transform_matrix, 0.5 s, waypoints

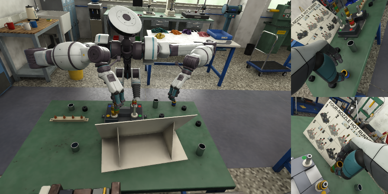R 751 -40 191, 0 0 -100, 87 50 0, 19, tips 22 38 153, 34 77 154, 9 78 154. L 534 333 80, 0 0 -100, -77 64 0, 36, tips 21 -30 154, 34 -86 154, 9 -86 154. Base. Camera 1422 33 717, -81 9 -58, 7 100 6
right matrix: -0.499 0.867 -0.002 0.751 0.867 0.499 0.000 -0.040 0.002 -0.002 -1.000 0.191; gripper: 0.019; thumb: 0.022 0.038 0.153; index: 0.034 0.077 0.154; middle: 0.009 0.078 0.154
left matrix: -0.640 -0.769 0.001 0.534 -0.769 0.640 0.005 0.333 -0.004 0.002 -1.000 0.080; gripper: 0.036; thumb: 0.021 -0.030 0.154; index: 0.034 -0.086 0.154; middle: 0.009 -0.086 0.154
base: 0.000 0.000 0.000

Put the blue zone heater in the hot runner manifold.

right matrix: -0.500 0.866 -0.002 0.694 0.866 0.500 0.002 0.057 0.003 0.000 -1.000 0.211; gripper: 0.003; thumb: 0.022 0.052 0.149; index: 0.032 0.070 0.152; middle: 0.009 0.071 0.152
left matrix: -0.639 -0.769 0.001 0.532 -0.769 0.639 0.003 0.339 -0.003 0.001 -1.000 0.078
base: 0.000 0.000 0.001
